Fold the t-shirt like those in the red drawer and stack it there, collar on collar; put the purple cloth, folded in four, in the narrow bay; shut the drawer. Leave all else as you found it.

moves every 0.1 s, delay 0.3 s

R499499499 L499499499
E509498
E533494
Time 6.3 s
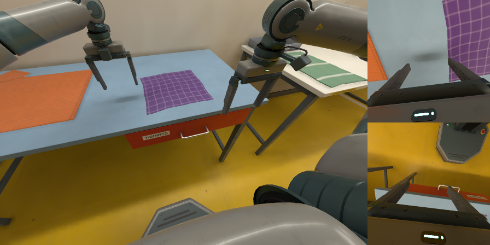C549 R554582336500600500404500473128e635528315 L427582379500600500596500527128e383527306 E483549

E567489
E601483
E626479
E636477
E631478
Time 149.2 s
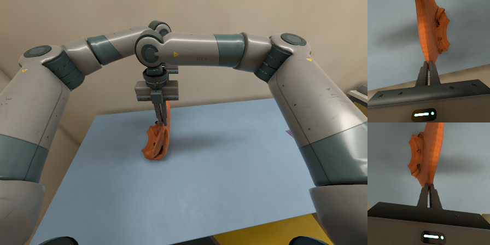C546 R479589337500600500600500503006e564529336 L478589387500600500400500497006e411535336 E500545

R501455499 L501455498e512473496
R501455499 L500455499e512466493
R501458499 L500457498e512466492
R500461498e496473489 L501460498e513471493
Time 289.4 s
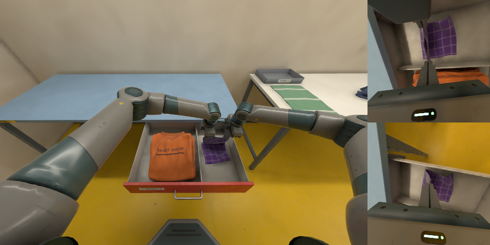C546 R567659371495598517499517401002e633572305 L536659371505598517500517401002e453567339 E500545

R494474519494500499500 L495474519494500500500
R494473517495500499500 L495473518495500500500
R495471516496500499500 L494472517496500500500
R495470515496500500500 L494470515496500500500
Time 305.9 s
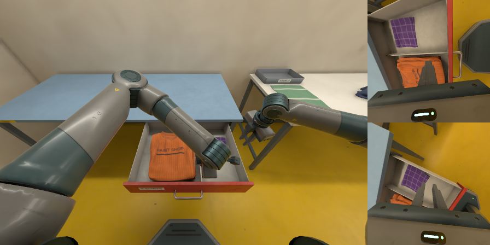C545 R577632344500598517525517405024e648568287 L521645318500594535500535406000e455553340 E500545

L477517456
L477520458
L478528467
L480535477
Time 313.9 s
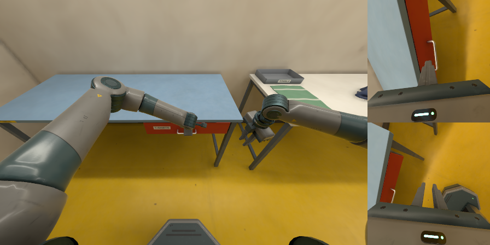C545 R577633344500598517525517405024e648568286 L506658393501582558499558418000e434559342 E500545

L494493492498500500540
L488487485496500500540e488485500
Re499502501 L479478475494499500540e478476498
L472473467492499500520e471471497
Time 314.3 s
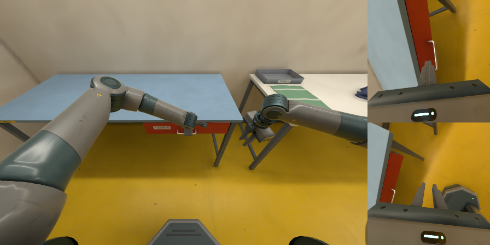C546 R577633344500598517525517405024e648568286 L506658393501582557499557418001e434558341 E500545

L466469462490499500500e462467494
L462470460489499500500e459468492
L459472460489499500500e457472490
L457475460489499500500e454472487
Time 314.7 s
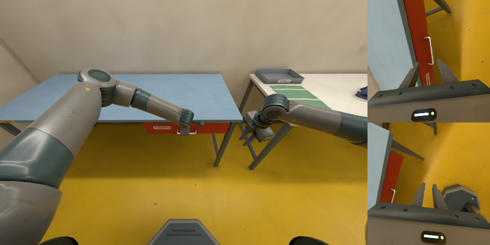C546 R577633344500598517525517405024e648569286 L500652386501585552499552415060e428553341 E500545

L456477460490500500500
L454480460490500500500
L453481461491500500500
L451483462491500500500
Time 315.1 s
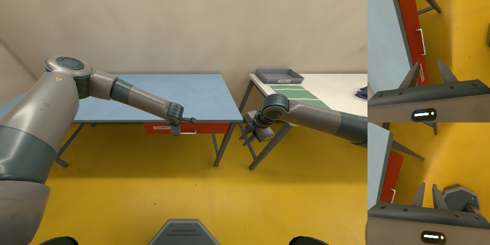C545 R577633344500598517525517405024e649568286 L488643374500590543500543410060e415542339 E500545

L450484463492500500500
L449486464492500500500e449485473
L448487465492500500500e452487471
L447489466492500500500e451488468
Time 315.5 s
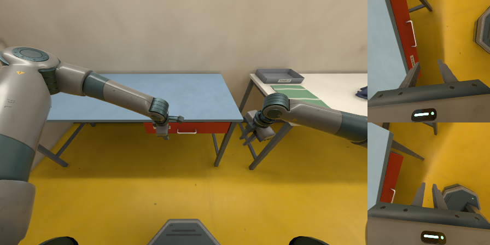C545 R577632344500598517525517405024e649568286 L474637363501594534500534406060e400536333 E500545

L449492469493499500500
L453494472494499500500
L462496477495500501500
L471497482496500501500
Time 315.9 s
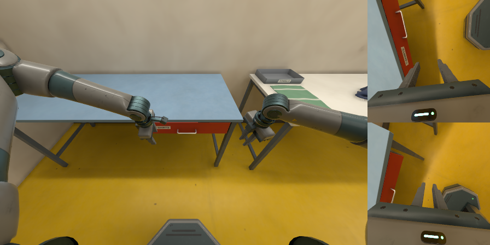C545 R577633344500598517525517405024e649568286 L458634353501596527499527404060e384532325 E500545

L482498489
hold
L496500497499500500500
hold
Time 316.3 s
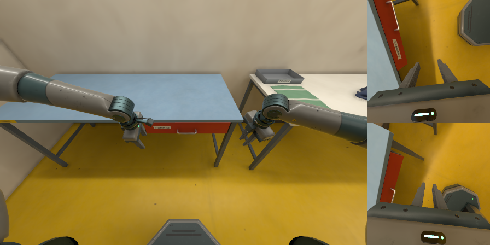C545 R577633344500598517525517405024e649569286 L446633347500598522500522402060e372531316 E500545

hold
hold
L500499499
hold
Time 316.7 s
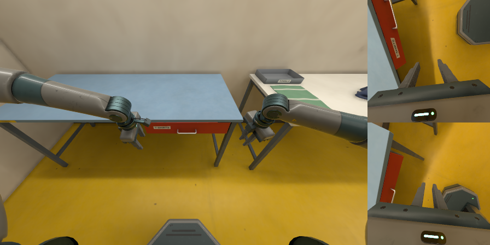C545 R577633344500598517525517405024e649568286 L445633346500598521499521402060e369531314 E500545

hold
hold
hold
hold
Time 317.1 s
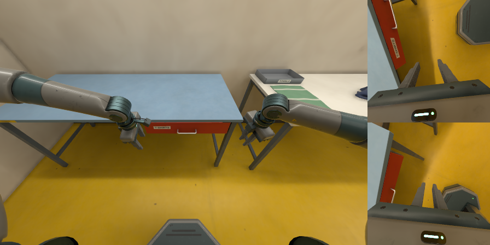C545 R577633344500598517525517405024e649568286 L445633346500598521500521402060e369531314 E500545

hold
hold
hold
hold
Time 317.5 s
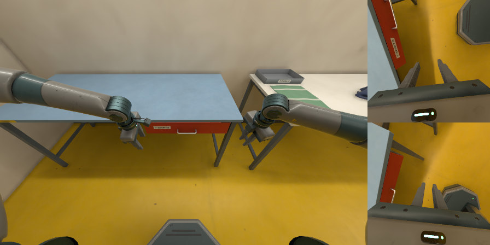C545 R577633344500598517525517405024e649568286 L445633346500598521500521402060e369531314 E500545

done
